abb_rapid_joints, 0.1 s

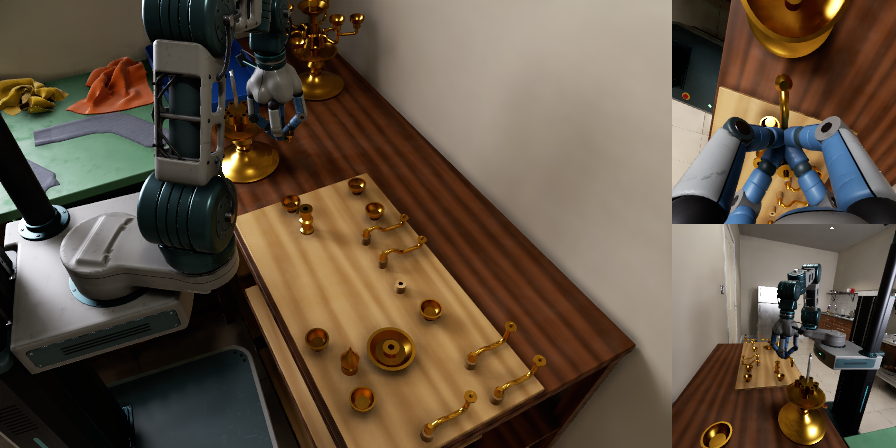R joints 28 -86 21 98 3 62 74, 423 245 188, 1 -3 -100, 94 -33 2, 2, tips 0 -10 154, 11 0 154, 0 11 154, -9 0 155. Torso joints 593. Base. Camera 224 -656 853, 24 65 -72, 94 -35 -1
MoveAbsJ [28.5,-86.0,20.8,98.3,2.7,61.9,74.4], vmax, fine, tool0;
g_MoveTo 2.1;
Set_thumb [0.0,-9.8,154.3];
Set_index [10.6,0.0,154.2];
Set_middle [0.0,11.3,154.3];
Set_ring [-8.9,0.0,154.6];
Set_torso [593.1];
Set_base [0.0,0.0,0.0];

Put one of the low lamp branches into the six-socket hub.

MoveAbsJ [22.8,-85.7,21.5,94.6,2.5,65.3,87.9], vmax, fine, tool0;
g_MoveTo 0.0;
Set_thumb [0.0,13.9,136.6];
Set_index [-24.3,0.0,124.2];
Set_middle [0.0,-23.4,124.3];
Set_ring [28.0,0.0,122.6];
Set_base [-0.1,0.0,0.0];
